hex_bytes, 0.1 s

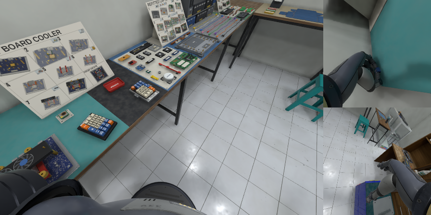R 701 329 -127, 0 100 0, 92 0 39, 96, tips 15 -12 123, 21 106 124, 4 106 125, -13 107 122, -28 104 102. L -807 486 255, -48 86 14, -27 0 -96, 5, tips 17 -32 106, 18 -60 108, 6 -44 73, -10 -40 65, -21 -39 59. Base. Camera 1336, 0 78 62, 100 0 0

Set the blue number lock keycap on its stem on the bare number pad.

800800800800800800000800800800800800800800800800800800800800800800800800800800800800FFF8008008008008008008017FF7F08008007F18078007F1800800800
